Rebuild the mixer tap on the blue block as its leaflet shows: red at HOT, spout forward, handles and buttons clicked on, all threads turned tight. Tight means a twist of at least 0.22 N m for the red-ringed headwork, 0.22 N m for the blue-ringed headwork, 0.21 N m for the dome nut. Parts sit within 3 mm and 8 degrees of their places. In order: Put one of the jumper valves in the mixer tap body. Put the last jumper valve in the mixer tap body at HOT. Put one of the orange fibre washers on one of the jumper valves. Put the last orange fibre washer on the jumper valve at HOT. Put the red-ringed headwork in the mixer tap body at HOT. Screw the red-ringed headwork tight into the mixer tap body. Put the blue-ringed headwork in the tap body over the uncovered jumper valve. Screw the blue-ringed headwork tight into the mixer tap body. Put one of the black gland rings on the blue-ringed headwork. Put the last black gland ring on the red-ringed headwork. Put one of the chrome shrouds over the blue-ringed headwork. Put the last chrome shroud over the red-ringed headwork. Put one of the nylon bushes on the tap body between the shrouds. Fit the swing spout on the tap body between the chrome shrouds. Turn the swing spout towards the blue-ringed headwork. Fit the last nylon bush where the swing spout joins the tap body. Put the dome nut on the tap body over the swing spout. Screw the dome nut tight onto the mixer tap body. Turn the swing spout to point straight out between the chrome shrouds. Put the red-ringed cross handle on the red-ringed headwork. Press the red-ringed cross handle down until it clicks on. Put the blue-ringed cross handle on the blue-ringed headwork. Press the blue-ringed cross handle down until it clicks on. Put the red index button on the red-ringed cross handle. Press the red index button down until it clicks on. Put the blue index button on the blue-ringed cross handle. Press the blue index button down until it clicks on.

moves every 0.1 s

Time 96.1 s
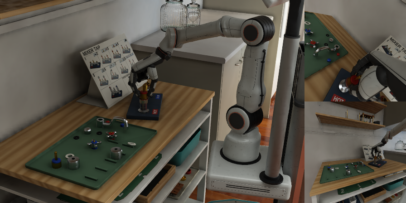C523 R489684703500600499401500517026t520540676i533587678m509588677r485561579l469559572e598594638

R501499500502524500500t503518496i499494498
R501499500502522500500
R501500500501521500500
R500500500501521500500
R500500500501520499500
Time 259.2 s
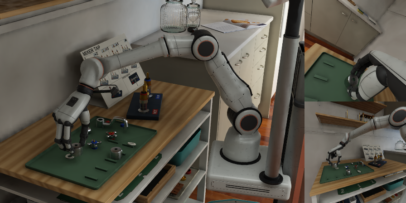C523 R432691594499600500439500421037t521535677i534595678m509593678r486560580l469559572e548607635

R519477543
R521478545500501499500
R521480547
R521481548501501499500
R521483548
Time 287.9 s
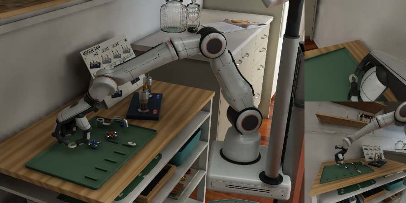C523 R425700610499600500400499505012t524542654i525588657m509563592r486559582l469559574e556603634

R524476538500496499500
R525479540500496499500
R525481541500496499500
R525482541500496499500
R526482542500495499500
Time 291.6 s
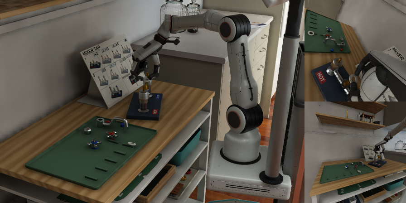C523 R491678726501600500406501465012t524542655i525587656m509563591r485560581l469559574e581597661

R500508500
R499517500
R499518499
R501514499
R501517500
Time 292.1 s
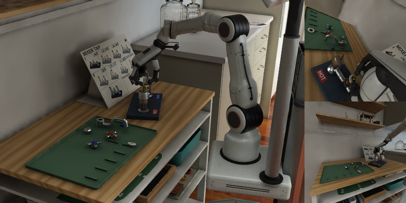C523 R490685726501600500406501465012t524542655i526587656m509563591r485560581l469559574e580598662

R501523499
R500522499
R500516499i500497499m500500501
R501508499t501504498i500498499r500500501l501500501
Rt500503499m500499502r500499502l501499502
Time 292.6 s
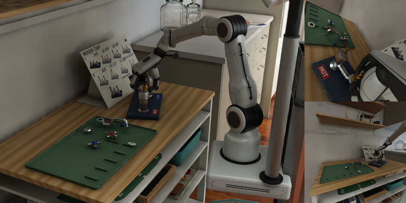C523 R490694726501600500406501465012t524542655i525588656m509563592r485560582l469559574e578598664

Rm500499503r500499503l501499503
Rm500499503
Rt500502499i500499499
Rt500501500i500499500m500500499r500500499l500500499
Rt500499500i500501500m500501498
Rt500498500
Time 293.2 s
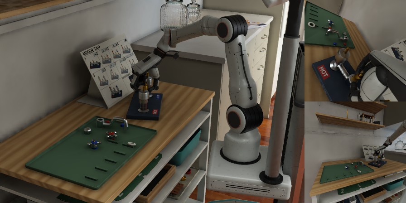C523 R490694726501600500406501465012t524542655i525588656m509563593r486559584l469558576e578598664

R500498500t500497500i500503500m500500499
R500493500t500494500i499507500m500499504r500499503l500500502
R501487500t500496499i499507500m500499508r500497504l501498506
R501480500m500500509r500497505
R500477500m500500507r500498504l501499505
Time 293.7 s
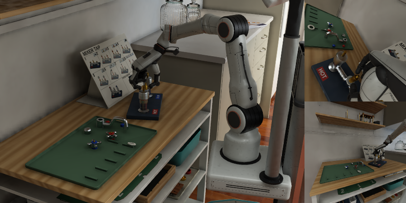C523 R490688726500600500406500465021t524536654i524596656m509562602r486556589l470556581e579598663

R500478499t500501500m500500504r500500503
R500481499r500500503l500500503
R501489500m500500501r500501502
Rm500500501r500501502
Rr500501502
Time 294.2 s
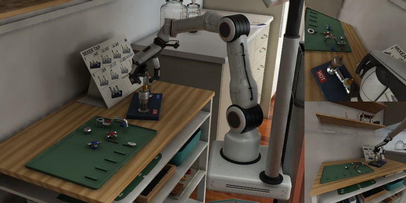C523 R490682726501600500406501465020t524537654i524596656m509562605r486557593l469556585e580597661

Rl501500500
Ri500500501
Rt500496506i499506508m500500506
Rt500483517i501522519m498507532
Rt500463522i504539520m498540562
Rt499458514i506539511m498575562
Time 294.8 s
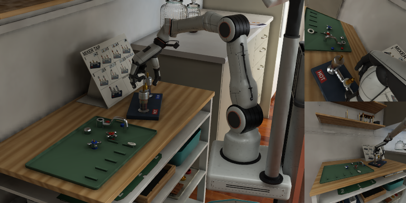C523 R490682726501600500406501465075t524510676i526630678m507582657r486557594l470556585e580597662

Rt498466503i508526501m502570536
Rt498483498i506511499m502548509
Rt498492498i504505499m502521500
hold
hold
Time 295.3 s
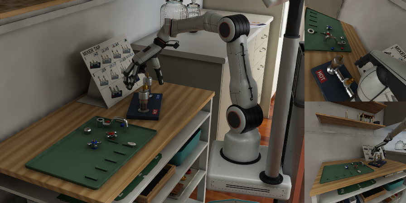C523 R490682726501600500406501465136t521484675i533645678m509649678r486557594l470556585e580597662

hold
R500492499t500505502i500501500m500499500
R499485498500499500500t500513502i500496500m500493500
R495481491501496501500t500517501i500490499m500488500
R490483484502494501500i501490499m500488500
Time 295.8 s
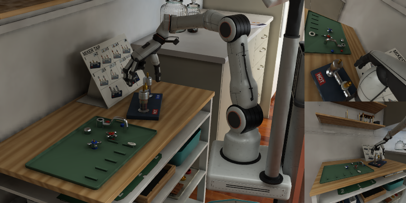C523 R489676724500600501408500462117t521499677i533636678m509640678r486557594l470556585e580597661

R484486476503493501500t500510499i501491499m500488500
R480491471503491501500t500511500i500489500m500488500
R478496467503490502500t500515500i500486500m500488500
R478499468503490502500t500514500i500487500m500488500
R478501467503490503500t500511500i500487500m500488500
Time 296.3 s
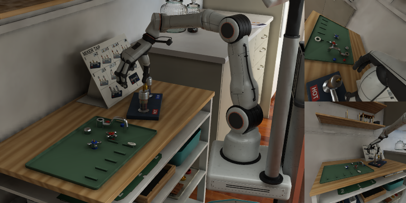C523 R478673708497600507416501446080t521518676i534618678m509621678r486557594l470556585e580596656

R478502468503490503500t500510500i500488500m500488500
R479504468503489503500t500509500i500488500m500488500
R479505469503489503500t500508500i500488500m500488500
R479506469502489503500t500508500i500489500m500488500
R479507470502489504500t500508500i500489500m500488500
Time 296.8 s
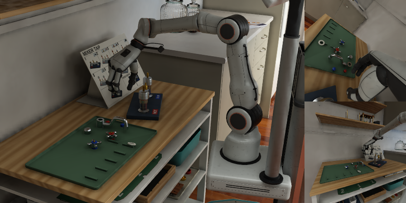C523 R466676691490599512429501430047t521531676i534599678m509601678r486557594l470556585e578596653

R479509469502490504500t500509500i500496500m500495500
R480511469502490504500t500503500i500496500m500495500
R480512470502490504500t500502500m500497500
R480513472502490504500t500499500i500501500m500499500
R482515474501491504500t501509498i499496499m500496498r500500498l500500499
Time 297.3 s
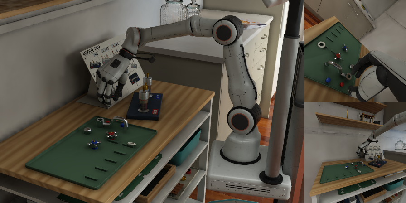C523 R454683674482597514443501418037t521536676i534594678m509595678r486557594l470556585e573597652

R484517477501492503500t500501500i500499500m500499500r500500501l500499500
R488519482501493503500t500505500i500498500m500498500r500500499l500500499
R492519487500494503500t501513497i499494498m500493498r500501497l500501497
R497517494500497502500t500501500i500499500m500499500r500501500l501500500
R500513498500499501500t500495501i500503501m500503501r500500502
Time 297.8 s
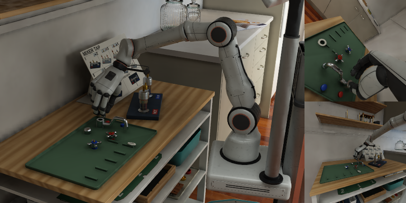C523 R449693666477596514452501413022t522546675i533590677m509590677r486557592l470556583e567599652

R501507500m500505502l500500502
Rl500500501
hold
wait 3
R502499501
hold
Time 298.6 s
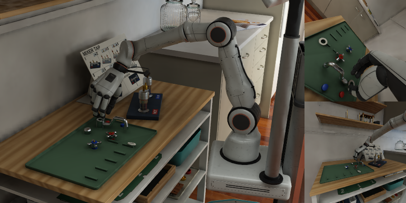C523 R449694666477596513452500412033t522539676i533594678m509594678r486557594l470555585e567599653

hold
hold
R501491500
R501482500
R501472500
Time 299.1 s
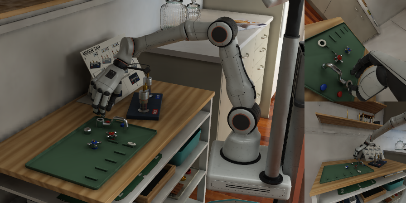C523 R449689667477596513452500412033t522539676i533594678m509594678r486557594l470555585e568599652

R500467500
R500465500
R501469500
R501475500
R501481500
